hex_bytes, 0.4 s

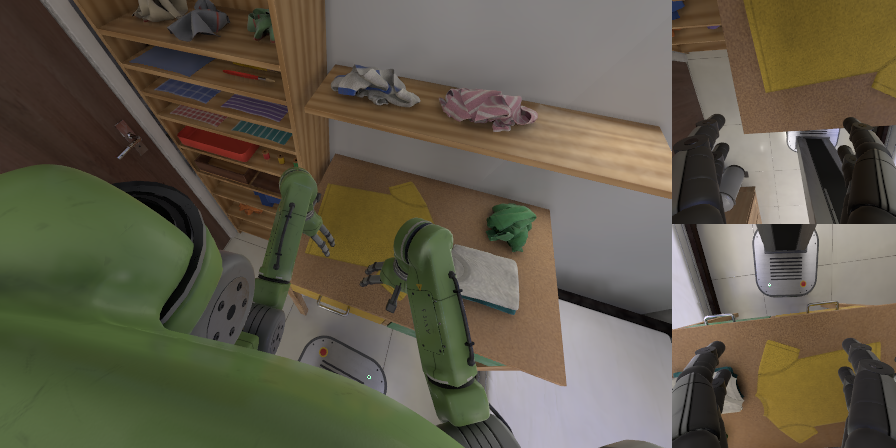R 144 616 177, 0 100 -1, -90 0 43, 126, tips 18 -74 147, 18 74 147, -18 74 147, -18 -74 147. L -87 679 353, 0 100 -1, 90 0 -43, 126, tips 18 74 147, 18 -74 147, -18 -74 147, -18 74 147. Base. Head 26 59. Camera 1676, 0 86 52, 100 0 0

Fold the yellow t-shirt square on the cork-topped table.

8198107F78047F98000008008008008008008008008008008008008007E87F27FA7FC807800000800800800800800800800800800800800800ADAA0392D800800
